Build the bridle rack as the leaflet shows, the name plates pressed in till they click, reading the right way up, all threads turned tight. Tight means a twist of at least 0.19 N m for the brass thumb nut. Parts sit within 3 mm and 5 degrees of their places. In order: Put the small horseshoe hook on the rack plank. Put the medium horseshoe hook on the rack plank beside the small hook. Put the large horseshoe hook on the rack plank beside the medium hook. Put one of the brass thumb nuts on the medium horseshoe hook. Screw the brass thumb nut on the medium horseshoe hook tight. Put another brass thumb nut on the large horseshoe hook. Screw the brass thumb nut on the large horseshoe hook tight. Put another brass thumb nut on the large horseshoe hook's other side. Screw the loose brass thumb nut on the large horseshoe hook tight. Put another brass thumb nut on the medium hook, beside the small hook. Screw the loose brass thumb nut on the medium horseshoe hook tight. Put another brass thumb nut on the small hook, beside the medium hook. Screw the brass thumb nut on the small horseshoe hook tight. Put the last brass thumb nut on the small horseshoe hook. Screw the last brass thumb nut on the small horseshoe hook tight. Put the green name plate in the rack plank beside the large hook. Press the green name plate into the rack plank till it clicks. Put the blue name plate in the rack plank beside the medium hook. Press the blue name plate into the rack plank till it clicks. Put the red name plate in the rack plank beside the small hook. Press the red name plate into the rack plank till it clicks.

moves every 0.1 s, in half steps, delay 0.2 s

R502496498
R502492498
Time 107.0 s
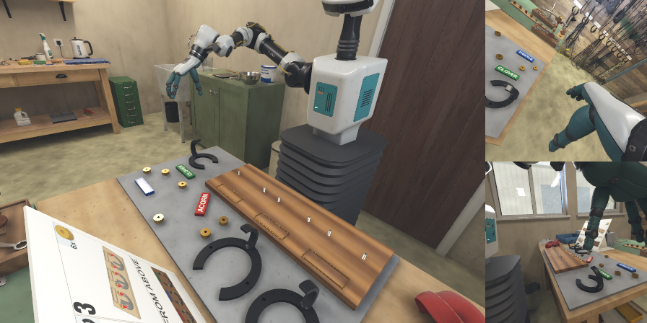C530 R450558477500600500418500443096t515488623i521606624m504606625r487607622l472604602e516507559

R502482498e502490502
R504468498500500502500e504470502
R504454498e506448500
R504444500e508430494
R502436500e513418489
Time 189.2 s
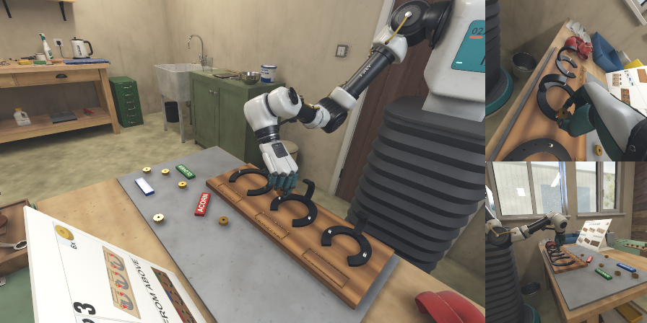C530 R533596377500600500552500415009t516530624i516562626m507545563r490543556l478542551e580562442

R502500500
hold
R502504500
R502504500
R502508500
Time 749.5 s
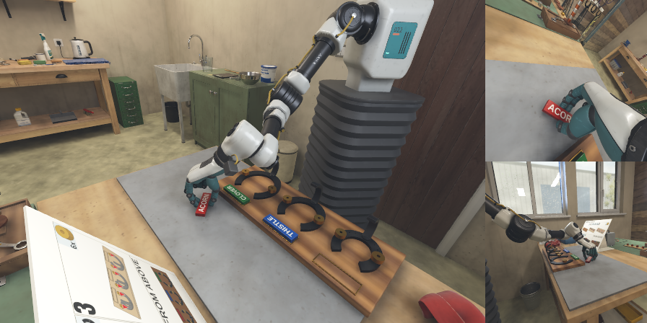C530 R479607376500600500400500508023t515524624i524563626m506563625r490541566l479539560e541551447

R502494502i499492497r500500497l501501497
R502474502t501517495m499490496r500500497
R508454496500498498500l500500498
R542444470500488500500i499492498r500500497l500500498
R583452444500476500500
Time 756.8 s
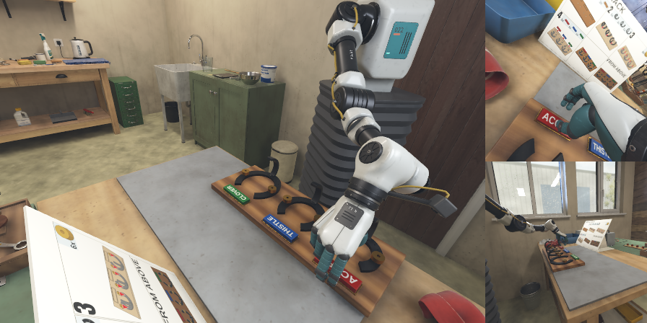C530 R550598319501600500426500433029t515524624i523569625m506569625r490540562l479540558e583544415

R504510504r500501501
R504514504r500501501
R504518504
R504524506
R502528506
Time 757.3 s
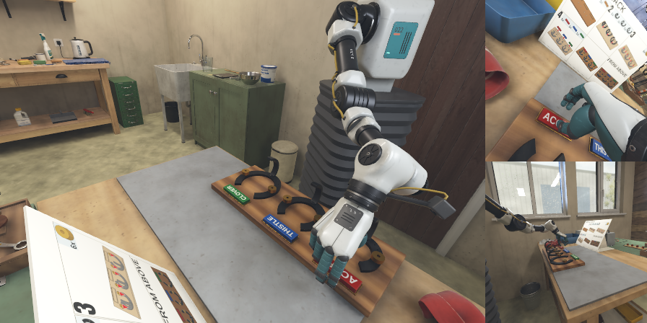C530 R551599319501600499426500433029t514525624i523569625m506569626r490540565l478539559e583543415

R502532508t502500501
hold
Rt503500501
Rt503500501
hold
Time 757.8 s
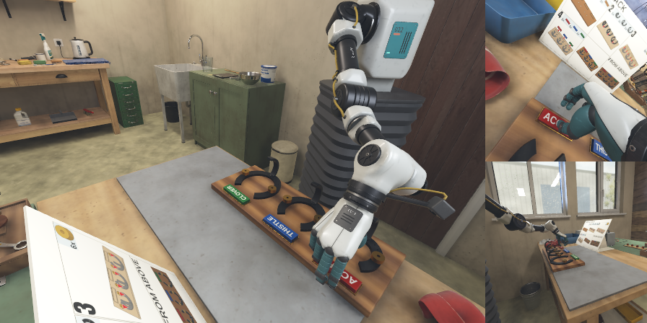C530 R551599319501600499426500433029t514525624i523569625m506569626r490540566l478539559e583543414

Rt503500501
R504512506t503487501i500512500m500511500
R504480504500500500500t503485501
R506448510500496500500t503482500i500509500
R509418524498488500500t501489500
R514408547500482502500t498500499
R517412563500476502500t498504500
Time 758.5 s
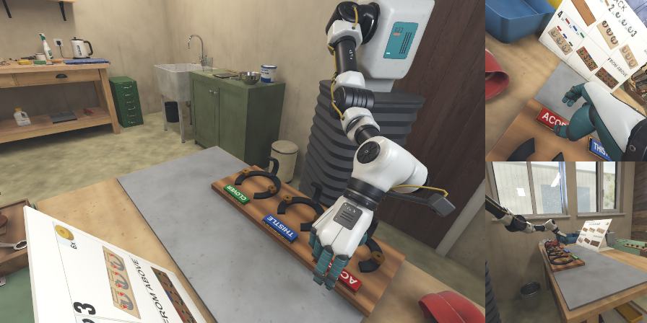C530 R551598319502600500426502433049t517515625i524579625m506579626r490540566l478539559e583545416

R519420571500470502500
R518424575500466500500
R518428573502466500500t499501500
R519434567502470500500
R516450551502478502500
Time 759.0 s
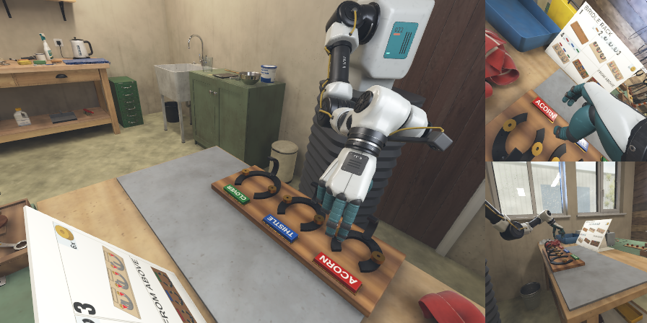C530 R554577333501600499441500419052t516512625i524580625m506580626r490540566l478539559e578556428

R510468533500486500500
R505482516
hold
R502496502
hold
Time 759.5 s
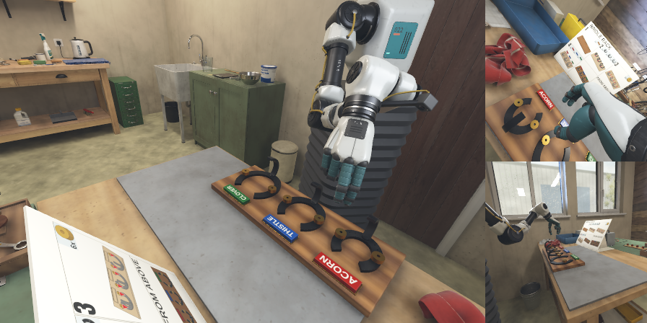C530 R557567343501600500455500411052t515513625i524580625m506580626r490540566l478539559e574559434

hold
hold
hold
hold
hold
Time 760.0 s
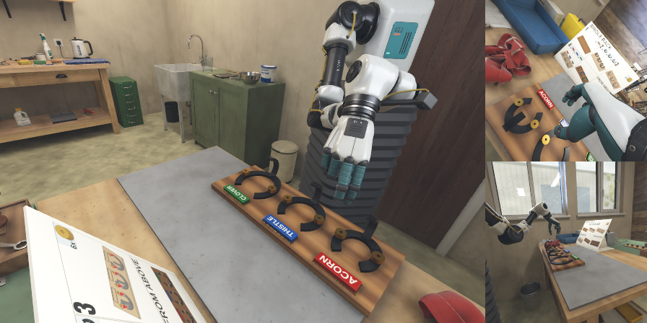C530 R557567343501600500455500411052t515513625i524580625m506580626r490540566l478539559e574559434

hold
hold
hold
hold
hold
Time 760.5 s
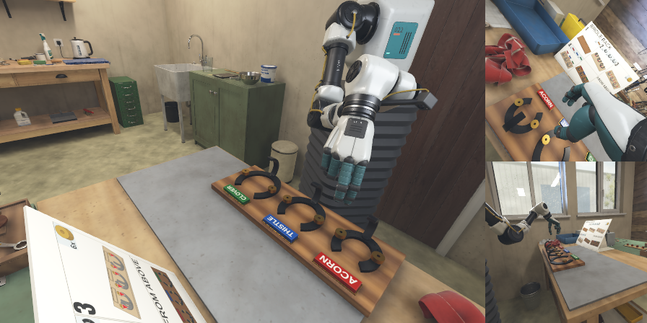C530 R557567343501600500455500411052t515513625i524580625m506580626r490540566l478539559e574559434

done
